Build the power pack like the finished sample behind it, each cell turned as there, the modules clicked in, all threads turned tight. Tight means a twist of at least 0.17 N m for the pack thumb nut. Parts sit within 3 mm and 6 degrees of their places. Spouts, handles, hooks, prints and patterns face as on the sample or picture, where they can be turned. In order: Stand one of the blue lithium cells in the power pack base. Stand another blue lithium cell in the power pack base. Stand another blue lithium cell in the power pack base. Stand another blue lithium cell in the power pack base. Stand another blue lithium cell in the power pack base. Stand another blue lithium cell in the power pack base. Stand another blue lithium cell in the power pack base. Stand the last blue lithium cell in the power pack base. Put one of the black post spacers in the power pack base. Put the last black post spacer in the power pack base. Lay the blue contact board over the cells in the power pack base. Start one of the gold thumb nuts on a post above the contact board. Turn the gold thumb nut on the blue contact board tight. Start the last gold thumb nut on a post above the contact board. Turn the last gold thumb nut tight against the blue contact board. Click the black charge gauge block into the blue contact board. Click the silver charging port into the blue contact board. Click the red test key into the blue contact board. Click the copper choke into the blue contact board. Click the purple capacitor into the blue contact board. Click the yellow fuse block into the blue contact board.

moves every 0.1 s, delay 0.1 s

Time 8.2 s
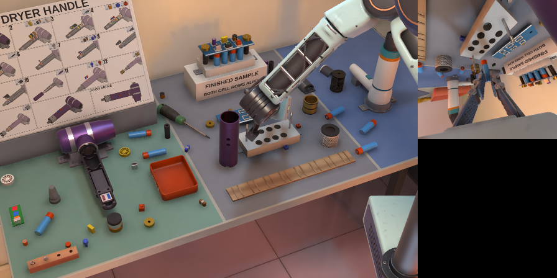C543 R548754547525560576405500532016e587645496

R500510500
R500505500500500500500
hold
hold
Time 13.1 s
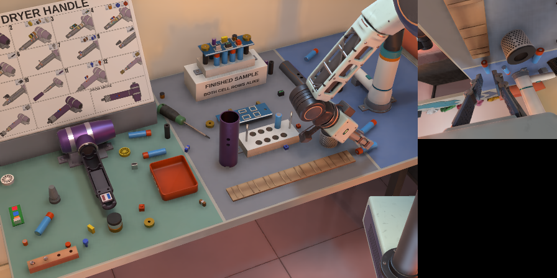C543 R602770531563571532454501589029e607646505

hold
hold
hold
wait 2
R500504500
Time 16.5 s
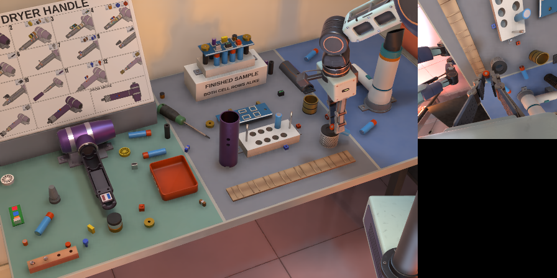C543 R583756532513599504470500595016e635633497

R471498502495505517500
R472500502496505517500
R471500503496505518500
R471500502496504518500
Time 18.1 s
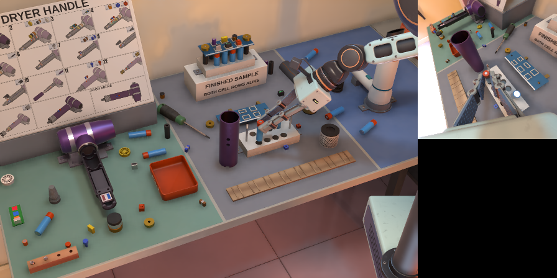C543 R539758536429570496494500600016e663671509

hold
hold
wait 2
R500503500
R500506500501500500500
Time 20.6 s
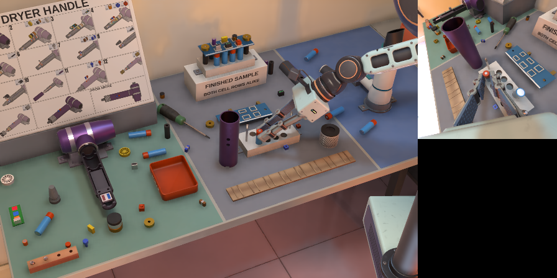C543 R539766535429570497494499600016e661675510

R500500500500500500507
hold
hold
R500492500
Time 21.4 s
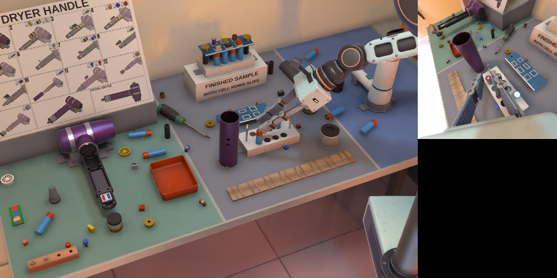C543 R539755535429570497494499600023e663669508

R500451500
R499456500
R499466500
R500479500e504496496
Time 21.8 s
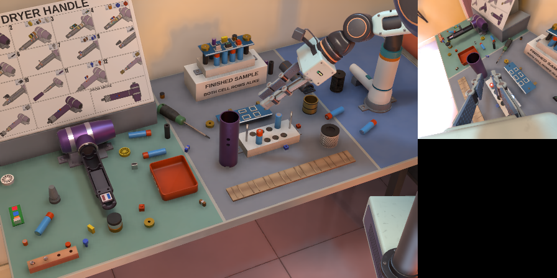C543 R539735535429571497494499600023e664658503

R500492500
hold
hold
hold
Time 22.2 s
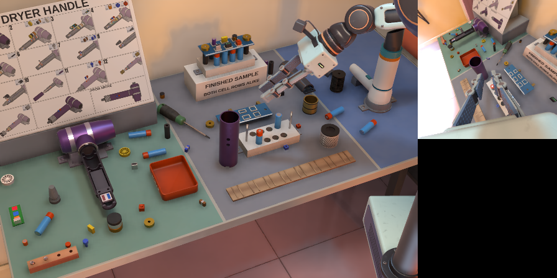C543 R539731535429570497494499600023e665657502

B501501501
B504505506
B507511512
B511516518
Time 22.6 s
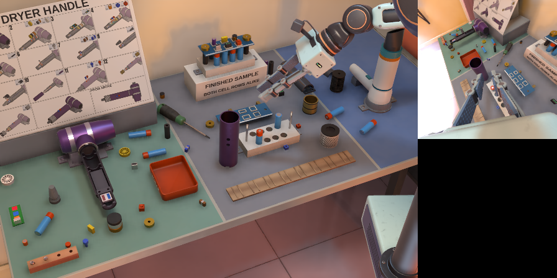C543 R537731535429570496493499600023e664657503

B515521524
B518526529
B519530533
B521532536
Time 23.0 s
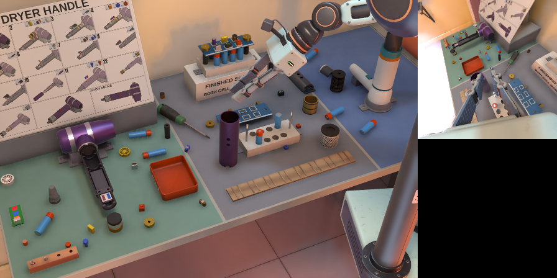C543 R518731535430570490485499599023e649657511

B523534538
B524536540
B524537541
B523536540
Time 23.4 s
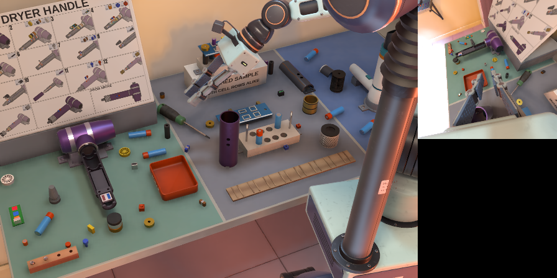C543 R490731531431570482474499596023e623657523

B523535540
B522533537
B520530533
B517526529
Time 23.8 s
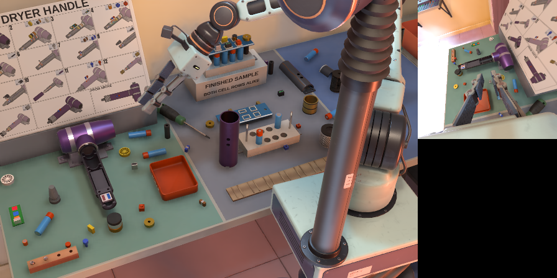C543 R462731524434570474462499593023e596657532

B514521524
B511516519
B508511512
B504506506
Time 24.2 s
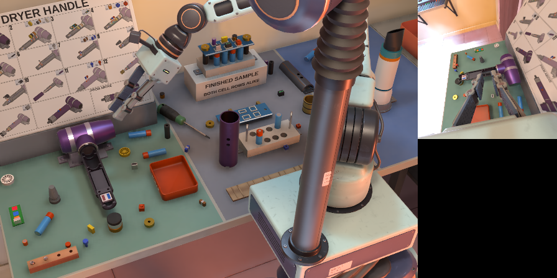C543 R447731518436571470456499590023e578657536

hold
hold
hold
hold
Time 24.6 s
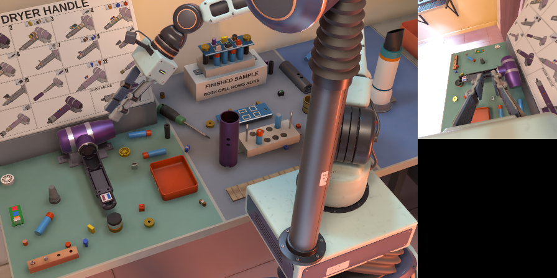C543 R446731518436570469456499590023e575657536

R499500499500500500506
R496499496500498500500
R492499491500495499500
R482509482501491498500
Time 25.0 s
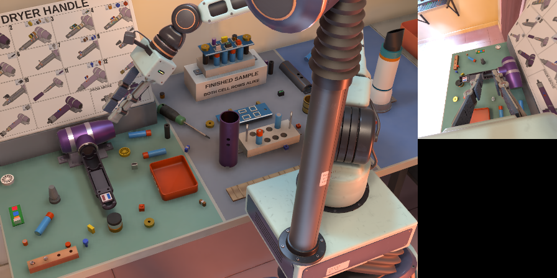C543 R445731517437570468454499589029e574657536

R474520473502487497500
R470526469502484496500
R471527469502484497500
R471527470503484497500
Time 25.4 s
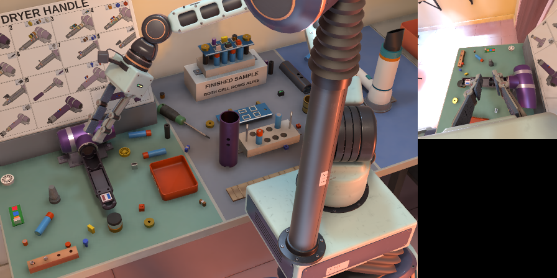C543 R434739505448574457437500577029e558664539

R471527469503484497500
R472527470503485498500
R471528470503484498500
R471528471504484498500e449527481
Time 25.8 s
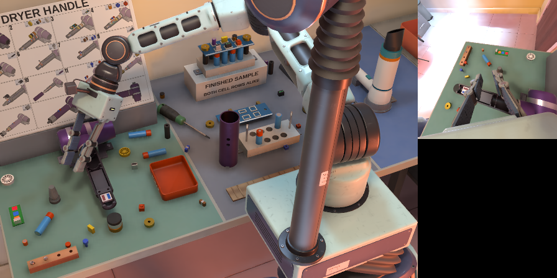C543 R421752492463578449419500559029e535674536

R472528472504485498500
R474527473504486499500
R476525476503487499500
R483519483502491500500
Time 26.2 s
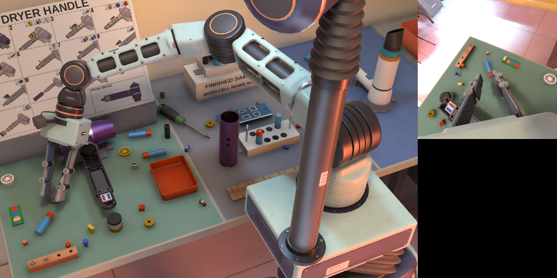C543 R409764479478581446408501539029e512686526

R491514491502495500500
R497508498
R499505500
hold
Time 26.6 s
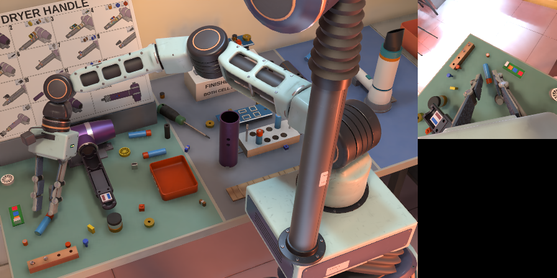C543 R406770476483583446405501532029e503691518

hold
hold
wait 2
R501504499
R502509499
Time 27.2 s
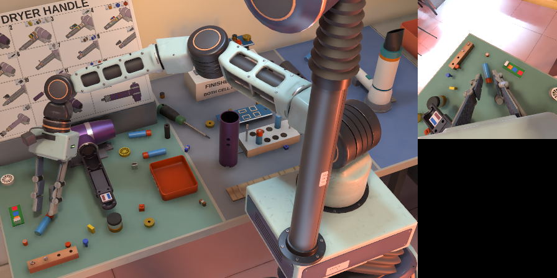C543 R406770476482583446405501532029e503691519

R501512499
R500512500501500501500
R500510500
R501507500
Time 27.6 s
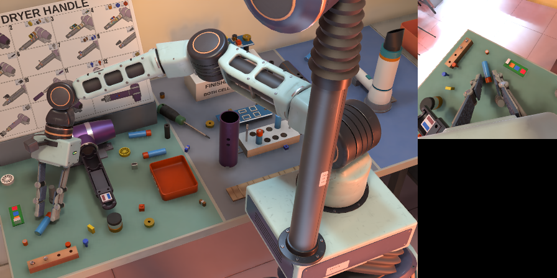C543 R406775475482583447405500532029e503693519

R500504500
hold
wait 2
R500500500500500500471
hold
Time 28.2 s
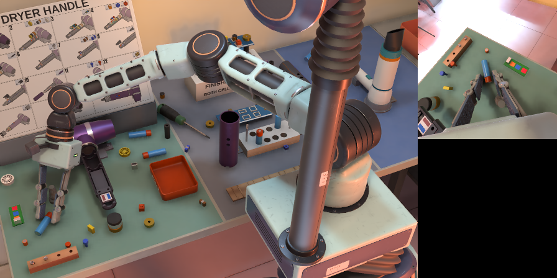C543 R406777475482583447405500532029e503694519

hold
hold
hold
hold
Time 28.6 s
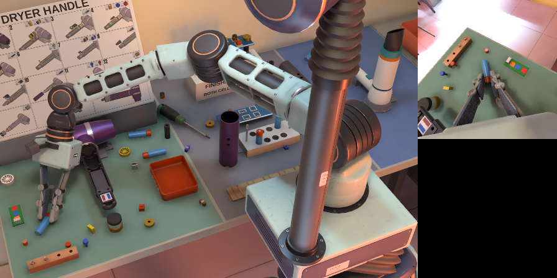C543 R406777475482583447405500532016e503694519

hold
hold
R500494500501501499500
R500482500502502499500
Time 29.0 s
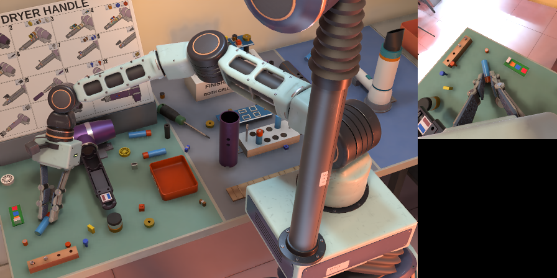C543 R406777475482583447405500532016e503694519

R502467501505504498500e505472503
R505455504509507496500
R509446506511509495500
R513445508511509495500
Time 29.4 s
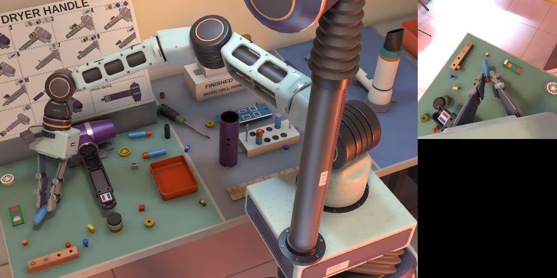C543 R407764476481587455408500538016e505682519

R518449511510509494500
R523451513510509493500e516452491
R529455516510509493500e519456492
R534460519510509492500e522459492
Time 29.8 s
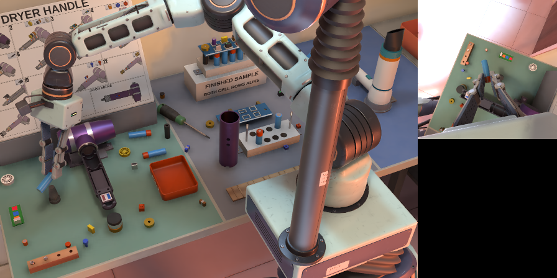C543 R415741481483595473414499551016e511658516

R539465522510509492500e525461491
R542471523510509492500e526465491
R545476525509509491500
R547480526509509490500
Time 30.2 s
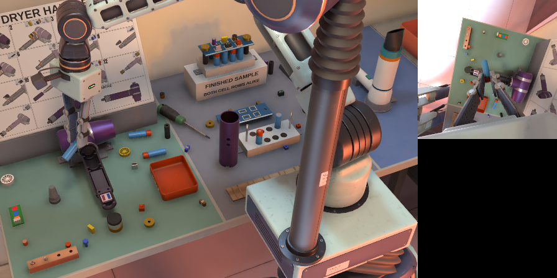C543 R431725490491599490422499563016e523640513

R548485527508509490500
R549489528508510490500e525479492
R551492528508510490500e524482492
R550494527508509490500e521484491
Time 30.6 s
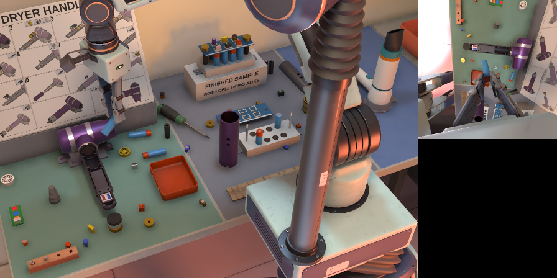C543 R452718501504600504432500573016e535628508

R550496527507509489500e518486491
R551499528507509488500e516488492
R551501528507509489500e515491493
R550502527507509489500e513493495
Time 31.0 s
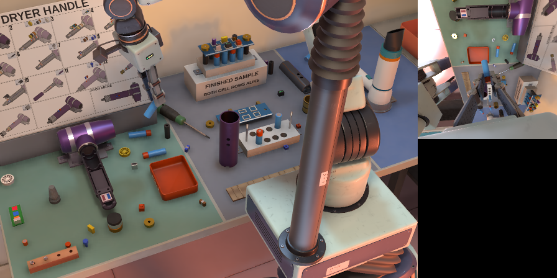C543 R474716513520597514443500582016e544621504

R550504527506510488500
R550506527506510488500
R549508527505509488500
R549510526505509488500e506503506
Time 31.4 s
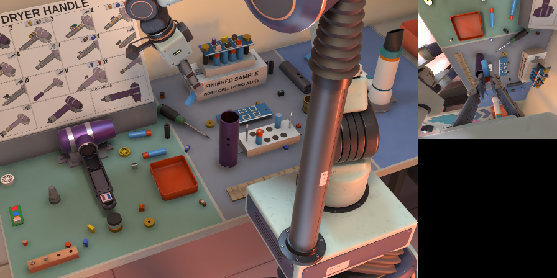C543 R496718525538591519455500589016e549619502

R548514526505509488500e504507511
R547518525504509488500e502510515
R545523524504509488500e498515519
R543529522504509488500e495520524
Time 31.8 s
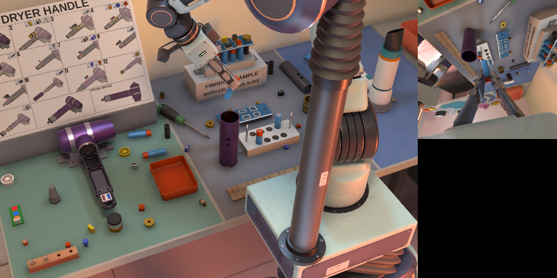C543 R517724537556581518468501595016e551621506

R537535519503509488500
R532541517503509488500
R525546514502509488500
R517549509502509488500
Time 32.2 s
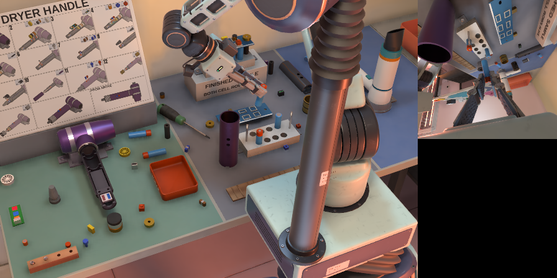C543 R534739546572568512483501598016e547633519

R510545505502507490500e479547525
R503533502501504494500
R501521500501502497500
R500511500
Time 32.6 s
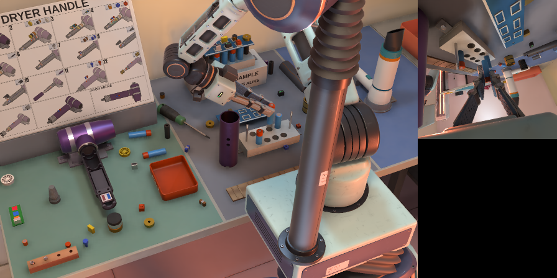C543 R540758548583556504494501600016e538652529

R500504500500500501500
hold
hold
hold
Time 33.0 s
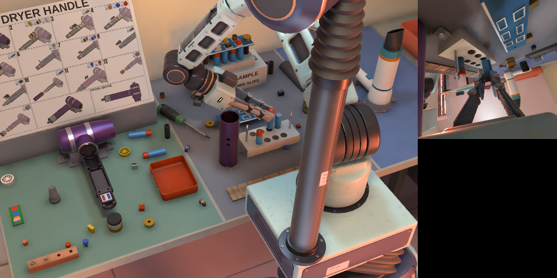C543 R540761548583556504495501600016e537655530

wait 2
R499502499
R499504499499500499500
R499504500
R500503500
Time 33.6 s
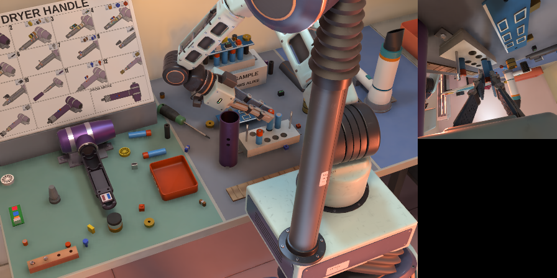C543 R539761548583555504495501600016e537656530

R500504500
R500505500
hold
hold
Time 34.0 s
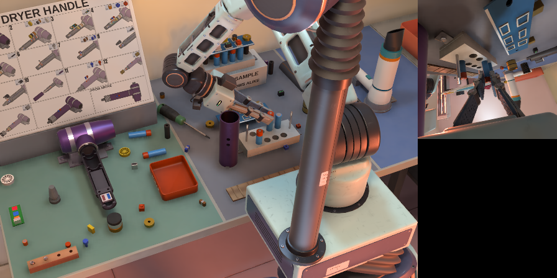C543 R539763548583555504495502600016e536657531

hold
R500503500
R500505500
R500507500
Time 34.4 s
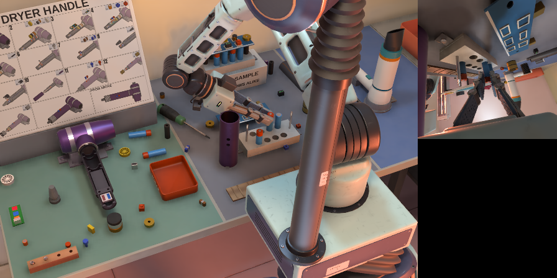C543 R539764548583555504495502600016e536657531

R500507500
R500506501
R500504500
hold
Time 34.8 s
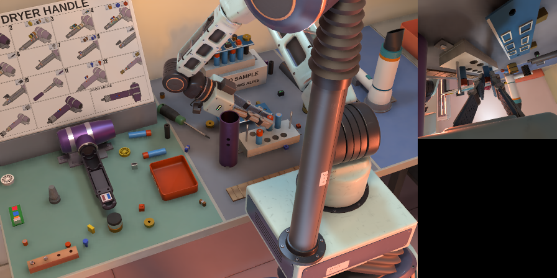C543 R539767548583555503495502600016e535660532

hold
R500501500
hold
R500501500500500501510
R500501500500500501507
hold
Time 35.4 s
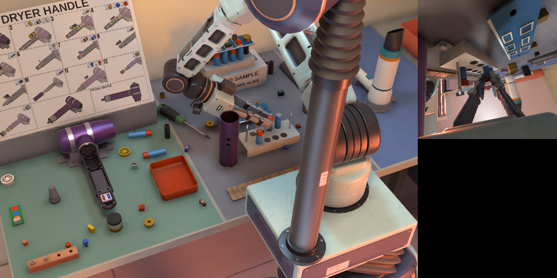C543 R539767548583555504495502600016e535660532

hold
R501498500
R501488500
R501477502500499500500e508484496
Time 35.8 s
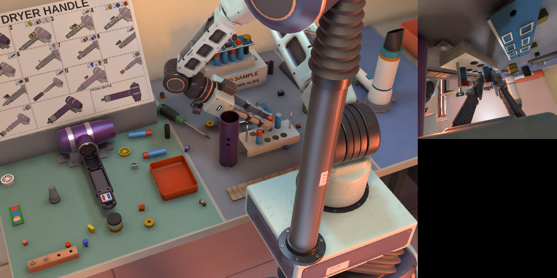C543 R539767548583556504495502600023e535659532

R505469513500496501500e515477494
R512467526500492502500
R518475537500490502500
R521485545499489502500
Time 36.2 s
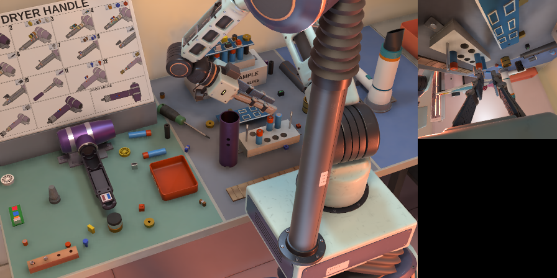C543 R542755554582557509488501599023e541650529

R523492551499488502500
R524495551500487503500e523493501
R523497550500487503500e524495502
R523499549500487503500e522497502
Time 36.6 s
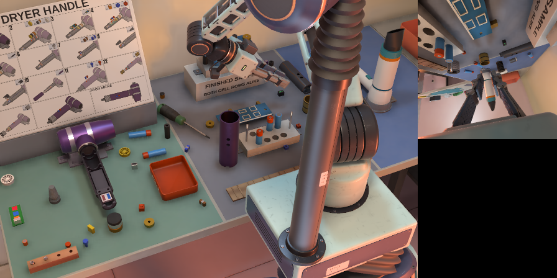C543 R552750575577560522471502596023e551644528

R522499550500487503500e521498502
R523500551500487503500e522501503
R523502552499487503500
R522504549499487503500
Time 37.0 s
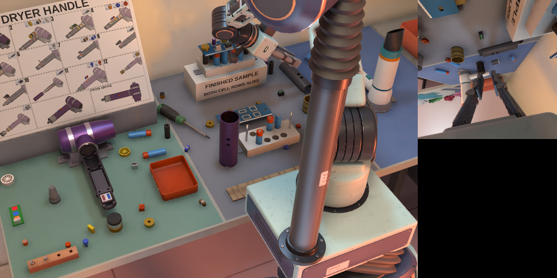C543 R562750597569564535454501589023e561644529

R522506549499487503500
R522509549499487502500
R522514549499487502500e521519510
R520520547499487503500
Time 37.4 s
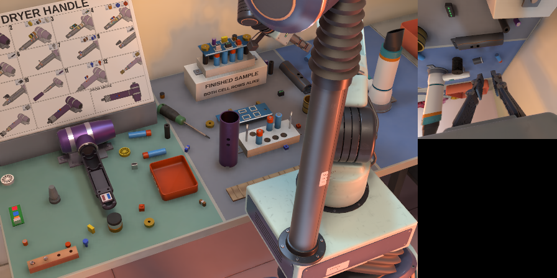C543 R572752618559567545439502579023e569648532

R517529540499487503500
R513535532499488503500
R507533518500491502500
R502525507500494501500
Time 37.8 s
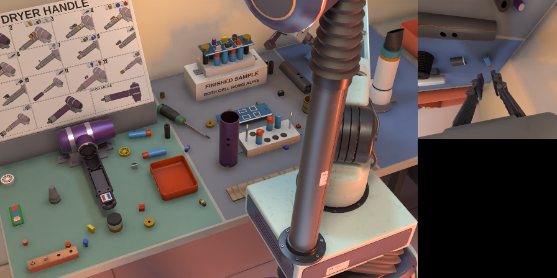C543 R580764636548571552426501567023e576659537

R498516501500497501500
R499508500
hold
hold
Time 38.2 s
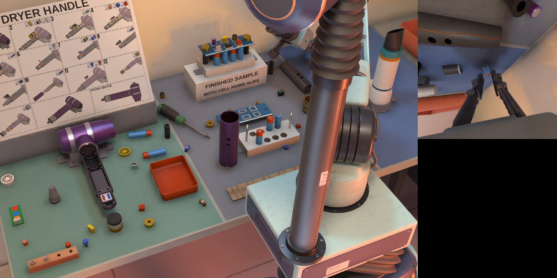C543 R581771638544571554422501563023e577664538

hold
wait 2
R500505500500500500506
R500509501e502508502
R500512501e502510503
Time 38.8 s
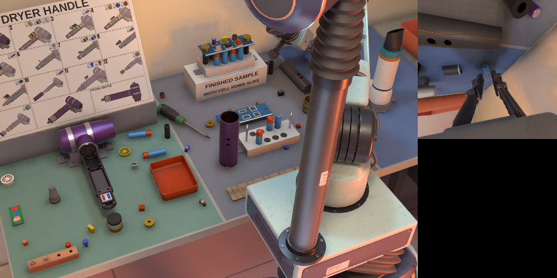C543 R581772638544571555422500563023e577664539

R500513500501500500500
R500511499
R499507500
R500503500
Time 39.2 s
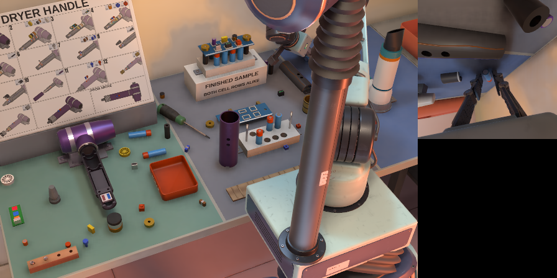C543 R581777638544571555422500563029e577668540

R500501500
hold
hold
R500501500500500500471
hold
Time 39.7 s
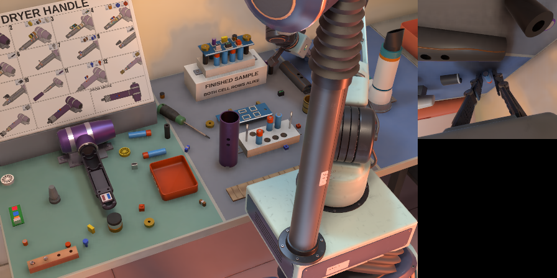C543 R581778638544571555422500563029e577669540

hold
hold
hold
hold
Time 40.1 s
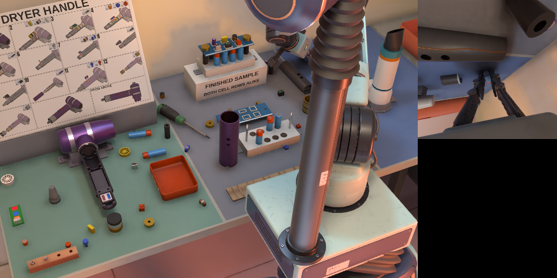C543 R581778638544571555422500563016e577669540

hold
hold
R500494500499500501500
R500484500497501502500
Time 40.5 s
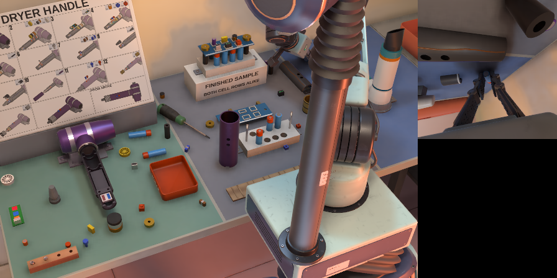C543 R581778638544571555422500563016e577669540

R500471498494504504500
R499459495491507508500e514480491
R497453489489509511500e518479489
R495454483488509512500e516480489
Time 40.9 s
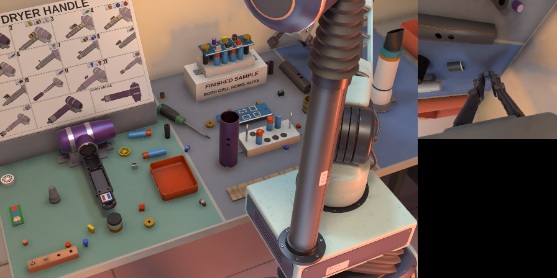C543 R580764636541580544427500568016e580662537

R492457477488509512500e513480488
R490461471489509512500e513480487
R488467465489509512500
R487472459489509513500
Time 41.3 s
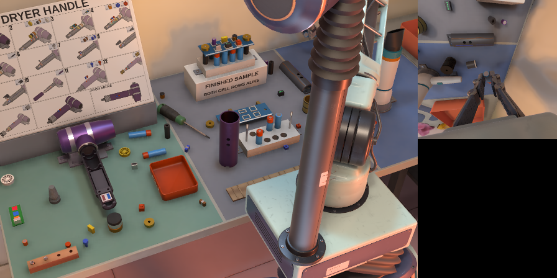C543 R576746626530592526436499577016e586653532

R486479455489509514500
R485484454489509514500
R484489453490509514500
R483492450490510514500e523486480
